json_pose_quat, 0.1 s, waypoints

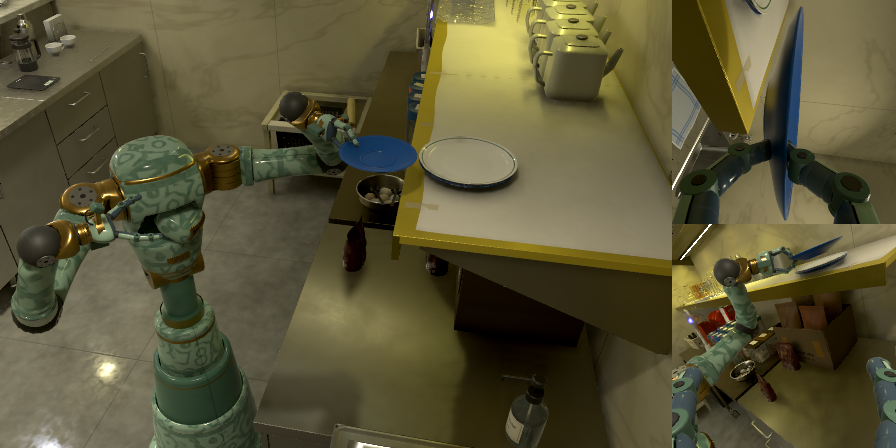R 362 -110 618, -2 100 -7, 96 -1 -28, 83, tips 0 -50 96, 0 49 97. L 409 300 659, 96 23 -14, 13 3 99, 0, tips 0 -1 95, 0 -9 95. Camera 1232 -288 1201, -68 44 -59, 55 83 0
{"right": {"position": [0.362, -0.110, 0.618], "rotation": [0.549, -0.583, -0.442, -0.404], "gripper": 0.083, "thumb": [0.000, -0.050, 0.096], "index": [0.000, 0.049, 0.097]}, "left": {"position": [0.409, 0.300, 0.659], "rotation": [0.408, 0.466, 0.592, 0.516], "gripper": 0.000, "thumb": [0.000, -0.001, 0.095], "index": [0.000, -0.009, 0.095]}}

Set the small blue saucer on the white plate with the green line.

{"right": {"rotation": [0.549, -0.583, -0.443, -0.404]}, "left": {"position": [0.437, 0.399, 0.674], "rotation": [0.364, 0.418, 0.629, 0.545], "thumb": [0.000, -0.021, 0.076], "index": [0.000, 0.022, 0.071]}}
